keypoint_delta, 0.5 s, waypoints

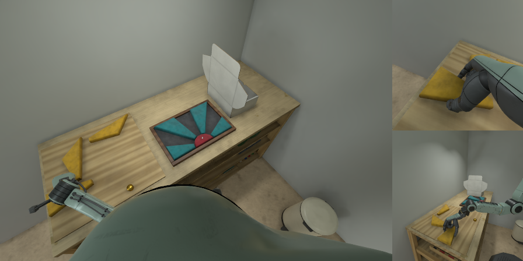R -608 822 216, -28 94 -19, -56 0 83, 47, tips 20 11 148, 19 102 150, 8 52 88, -13 49 79. Base. Camera 857, 0 82 58, 100 0 0

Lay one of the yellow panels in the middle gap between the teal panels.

R501478501490501513508501487t501515499i501486500m500500492r500501493
